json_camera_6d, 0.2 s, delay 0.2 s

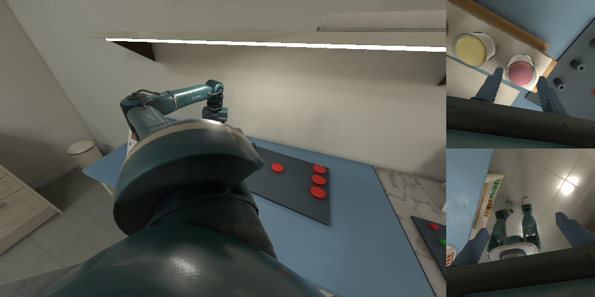R 321 219 -1, 0 78 63, 25 61 -75, 110. L -36 -85 739, 0 75 66, 99 8 -9, 57. Base. Head 75 39. Camera 573, 0 -78 -62
{"right": {"position": [0.321, 0.219, -0.001], "rotation": [0.968, -0.157, 0.196, 0.251, 0.606, -0.755], "gripper": 0.110}, "left": {"position": [-0.036, -0.085, 0.739], "rotation": [0.120, -0.659, 0.742, 0.993, 0.079, -0.091], "gripper": 0.057}, "base": [0.000, 0.000, 0.000], "head": [1.316, 0.674]}

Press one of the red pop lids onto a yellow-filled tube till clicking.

{"right": {"position": [0.321, 0.219, -0.001], "rotation": [0.968, -0.157, 0.196, 0.251, 0.606, -0.755], "gripper": 0.110}, "left": {"position": [0.001, -0.097, 0.720], "rotation": [0.136, -0.665, 0.734, 0.991, 0.084, -0.108], "gripper": 0.070}, "base": [0.000, 0.000, 0.000], "head": [1.314, 0.674]}
